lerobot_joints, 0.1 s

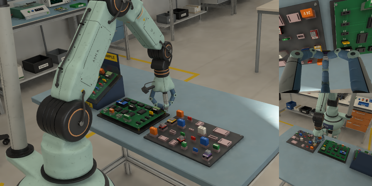R joints -7 28 105 -2 40 -42, 471 61 66, 0 -1 -100, 63 78 -1, 12, tips 0 -14 132, 12 7 132, -12 7 132. Torso joints 286. Base. Camera -464 -789 740, 62 66 -43, 69 -71 -9
{"j1.pos": -7.4, "j2.pos": 27.9, "j3.pos": 105.2, "j4.pos": -2.3, "j5.pos": 39.6, "j6.pos": -42.1, "grip.pos": 8, "thumb_x.pos": 0.0, "thumb_y.pos": -14.4, "thumb_z.pos": 131.7, "index_x.pos": 11.9, "index_y.pos": 7.1, "index_z.pos": 132.0, "middle_x.pos": -12.1, "middle_y.pos": 6.7, "middle_z.pos": 131.5, "t1.pos": 286.0, "forward.pos": 0.0, "left.pos": 0.0, "turn_left.pos": 0.0}

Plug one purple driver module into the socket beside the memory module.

{"j1.pos": -12.1, "j2.pos": 27.7, "j3.pos": 105.9, "j4.pos": -3.1, "j5.pos": 39.7, "j6.pos": -57.2, "grip.pos": 0, "thumb_x.pos": 0.0, "thumb_y.pos": -6.5, "thumb_z.pos": 126.1, "index_x.pos": 0.3, "index_y.pos": 0.3, "index_z.pos": 122.3, "middle_x.pos": -0.9, "middle_y.pos": 0.4, "middle_z.pos": 123.5, "t1.pos": 286.0, "forward.pos": -0.1, "left.pos": -0.1, "turn_left.pos": 0.0}
